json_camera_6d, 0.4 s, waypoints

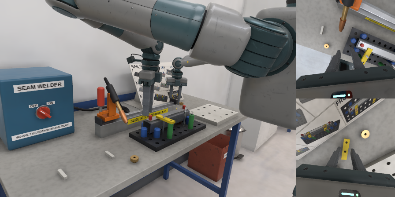R 172 27 1384, -6 96 28, 100 5 7, 39. L -3 49 843, -6 96 28, 27 -25 93, 38. Base. Camera 444, 6 -96 -28
{"right": {"position": [0.172, 0.027, 1.384], "rotation": [-0.050, -0.286, 0.957, 0.997, 0.045, 0.066], "gripper": 0.039}, "left": {"position": [-0.003, 0.049, 0.843], "rotation": [-0.961, -0.134, 0.241, 0.268, -0.254, 0.929], "gripper": 0.038}, "base": [0.000, 0.000, 0.000]}

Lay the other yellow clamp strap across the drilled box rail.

{"right": {"position": [0.170, 0.049, 1.391], "rotation": [-0.050, -0.287, 0.957, 0.997, 0.045, 0.066], "gripper": 0.039}, "left": {"position": [-0.003, 0.049, 0.843], "rotation": [-0.961, -0.133, 0.241, 0.268, -0.254, 0.929], "gripper": 0.038}, "base": [0.000, 0.000, 0.000]}
